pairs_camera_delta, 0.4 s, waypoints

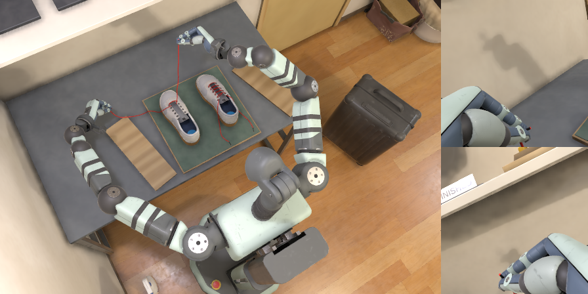R -129 -338 1200, -97 17 15, -12 -93 34, 0, tips 10 35 106, 14 43 105, 5 37 57, -8 35 50. L -431 -150 1460, 46 -7 88, 19 98 -2, 0, tips 12 -36 105, 14 -44 106, 6 -37 57, -8 -35 50. Base. Camera 2260, 6 -35 -94

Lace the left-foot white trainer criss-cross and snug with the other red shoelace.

R: position x=+0 y=+0 z=+0 thumb thumb_x=+3 thumb_y=+11 thumb_z=-3 index index_x=+1 index_y=-9 index_z=-3 middle middle_x=+0 middle_y=+0 middle_z=+0 ring ring_x=+0 ring_y=+0 ring_z=+0 | L: position x=+2 y=+45 z=+27 rotation rx=-3.3 ry=-7.0 rz=+16.2 thumb thumb_x=+1 thumb_y=-7 thumb_z=-2 index index_x=+1 index_y=+8 index_z=-3 middle middle_x=+0 middle_y=+0 middle_z=+0 ring ring_x=+0 ring_y=-1 ring_z=-1
